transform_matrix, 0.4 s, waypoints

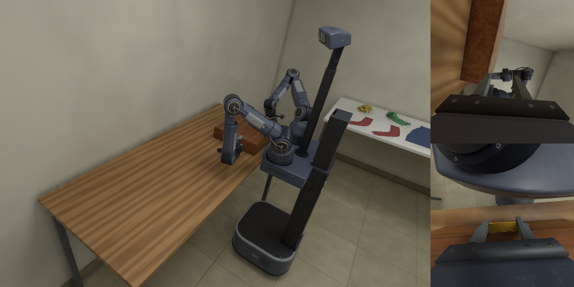R 228 -136 91, -28 0 -96, -1 100 0, 60. L 316 168 139, 18 -98 -4, 17 -1 99, 50. Base. Camera -248 1440 1006, 42 -72 -55, -82 -56 11
right matrix: -0.960 -0.008 -0.280 0.228 -0.008 1.000 0.000 -0.136 0.280 0.002 -0.960 0.091; gripper: 0.060
left matrix: 0.968 0.172 0.183 0.316 0.186 -0.005 -0.982 0.168 -0.168 0.985 -0.037 0.139; gripper: 0.050
base: 0.000 0.000 0.000

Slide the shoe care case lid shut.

right matrix: -0.960 -0.012 -0.280 0.227 -0.012 1.000 -0.001 -0.137 0.280 0.002 -0.960 0.090; gripper: 0.071
left matrix: 0.968 0.172 0.183 0.316 0.186 -0.006 -0.982 0.168 -0.168 0.985 -0.037 0.139
